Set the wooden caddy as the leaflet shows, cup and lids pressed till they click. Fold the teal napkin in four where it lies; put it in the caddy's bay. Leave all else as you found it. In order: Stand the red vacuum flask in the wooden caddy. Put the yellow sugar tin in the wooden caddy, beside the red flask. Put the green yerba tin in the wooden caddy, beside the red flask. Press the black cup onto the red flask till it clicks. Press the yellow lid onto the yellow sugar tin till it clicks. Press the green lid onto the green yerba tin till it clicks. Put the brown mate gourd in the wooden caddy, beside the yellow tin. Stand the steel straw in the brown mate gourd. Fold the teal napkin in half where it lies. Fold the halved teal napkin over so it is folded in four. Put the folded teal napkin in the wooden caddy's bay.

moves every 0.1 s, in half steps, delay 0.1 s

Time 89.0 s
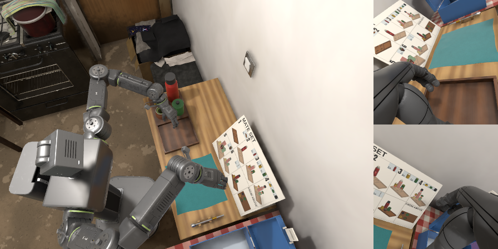C563 R516720303500600500600500498081t513490603i518589604m503590605r489590602l476588586e445681243 L468789393494598482419505558059t513497605i520426605m506426605r492466555l482467550e380738437

L560512368497518490500t500499500m500502500
L558512368497518490500t500496500i500504500m500504500
L558514368497518490500t500496500m500504500
L556514366497518490500i500504500m500505500
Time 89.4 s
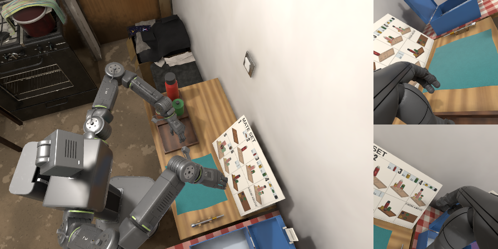C563 R516720303500600500600500498081t513490603i518589604m503590605r489590602l476588586e445681243 L478791373496598482426510566050t513492605i520429606m506430605r492466555l482467550e401736438

L556514366497518490500t500496500i500504500e642492457
L554514366497518490500t500494500m500503500e639492444
L554514366497518490500t500499500e635494434
L554514366497518490500t500496500i500505500m500504500
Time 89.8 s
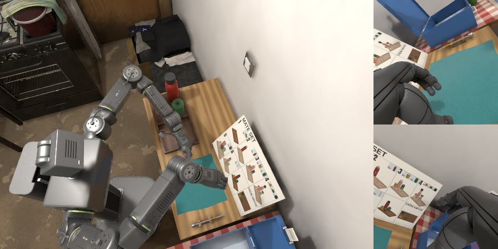C563 R516720303500600500600500498081t513490603i518589604m503590605r489590602l476588586e445681243 L488794352499598481433514573040t513486605i520434606m505434605r492466555l482467550e423734432

L554514366497518490500t500496500i500503500m500502500
L554516366497520490500t501489498i500506499m500505499r500500498l500500498
L554516368497520490500t500497500i500504500m500504500r500500501l500500501
L556518368497520490500t500498500i500502500m500501500r500500501l500500501e594516395
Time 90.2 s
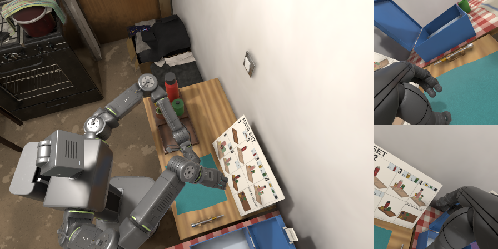C563 R516720303500600500600500498081t513490603i518589604m503590605r489590602l476588586e445681243 L498796331501598479442518580028t513480604i520439605m505439605r492466554l482467549e443735420

L556520368497518490500t500492498i500505499m500504499r499500499l500500499e587520386
L558520368497518490500t499500500i500501500m500501500r499500500l500499500e577526381
L558522370497518490500t500494499i500504500m500504500r500500499l500500499e565542379
L560524372497520488500t500504501i500499501m500500501r500500501l500500501e554554376
